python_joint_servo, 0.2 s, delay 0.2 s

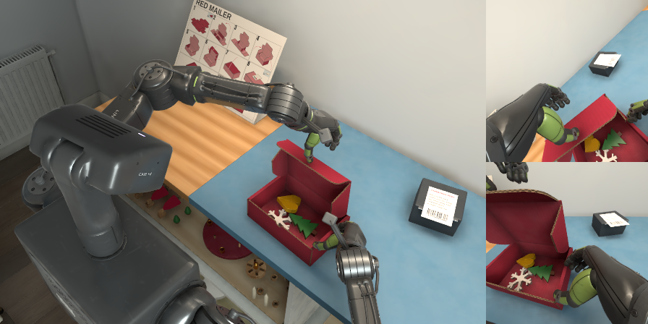R joints 33 56 -41 117 53 -50 69, 488 -157 945, 4 64 -76, 99 -11 -4, 54, tips 18 12 124, 21 81 125, 4 81 126, -12 82 121, -28 83 109. L joints 105 10 -90 82 68 -75 65, 568 -52 1116, 6 -2 -100, -98 17 -6, 53, tips 15 -13 124, 21 -81 125, 4 -81 125, -13 -81 121, -28 -83 109. Torso joints 438. Base. Camera -141 -454 1893, 51 47 -72, 68 -74 0
right.servo_j([0.578, 0.974, -0.715, 2.039, 0.926, -0.877, 1.212])
right.gripper.move(0.054)
right.move_thumb(0.018, 0.012, 0.124)
right.move_index(0.021, 0.081, 0.125)
right.move_middle(0.004, 0.081, 0.126)
right.move_ring(-0.012, 0.082, 0.121)
right.move_little(-0.028, 0.083, 0.109)
left.servo_j([1.830, 0.183, -1.576, 1.425, 1.189, -1.315, 1.140])
left.gripper.move(0.053)
left.move_thumb(0.015, -0.013, 0.124)
left.move_index(0.021, -0.081, 0.125)
left.move_middle(0.004, -0.081, 0.125)
left.move_ring(-0.013, -0.081, 0.121)
left.move_little(-0.028, -0.083, 0.109)
torso.move(0.438)
base.move(0.000, 0.000, 0.000)

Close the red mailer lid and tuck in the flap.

right.servo_j([0.572, 0.967, -0.720, 2.035, 0.910, -0.875, 1.215])
right.gripper.move(0.052)
right.move_thumb(0.013, 0.014, 0.125)
right.move_index(0.021, 0.080, 0.125)
right.move_ring(-0.012, 0.081, 0.121)
left.servo_j([1.796, 0.233, -1.627, 1.630, 1.115, -1.329, 1.315])
left.move_middle(0.004, -0.080, 0.125)
